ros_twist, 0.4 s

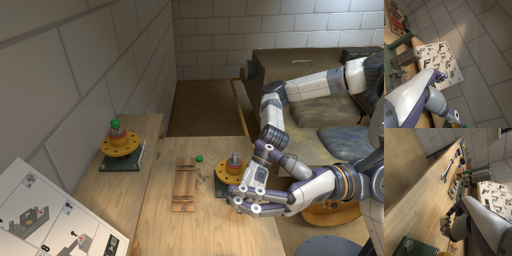R 533 31 52, 52 -6 -86, 11 99 0, 13, tips 15 28 124, 15 67 125, 7 44 69, -10 40 61, -21 40 56. L 567 207 370, 86 -49 15, -51 -84 15, 96, tips 15 12 123, 21 -106 124, 4 -106 125, -13 -107 122, -28 -104 102. Base. Camera 647 511 658, 4 -83 -56, -100 -2 -4

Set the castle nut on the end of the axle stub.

right_twist: {linear: {x: 0.002, y: -0.053, z: 0.209}, angular: {x: 0.00, y: 0.00, z: -0.05}}
right_gripper: {position: 0.000}
right_thumb: {thumb_x: 0.000, thumb_y: 0.000, thumb_z: 0.000}
right_index: {index_x: 0.000, index_y: 0.000, index_z: 0.000}
right_middle: {middle_x: 0.000, middle_y: 0.000, middle_z: -0.008}
right_ring: {ring_x: 0.000, ring_y: 0.002, ring_z: -0.007}
right_little: {little_x: -0.001, little_y: 0.002, little_z: -0.005}
left_twist: {linear: {x: 0.000, y: 0.000, z: 0.000}, angular: {x: 0.00, y: 0.00, z: 0.00}}
left_gripper: {position: 0.096}
left_thumb: {thumb_x: 0.000, thumb_y: 0.000, thumb_z: 0.000}
left_index: {index_x: 0.000, index_y: 0.000, index_z: 0.000}
left_middle: {middle_x: 0.000, middle_y: 0.000, middle_z: 0.000}
left_ring: {ring_x: 0.000, ring_y: 0.000, ring_z: 0.000}
left_little: {little_x: 0.000, little_y: 0.000, little_z: 0.000}
cmd_vel: {linear: {x: 0.000, y: 0.000}, angular: {z: 0.000}}
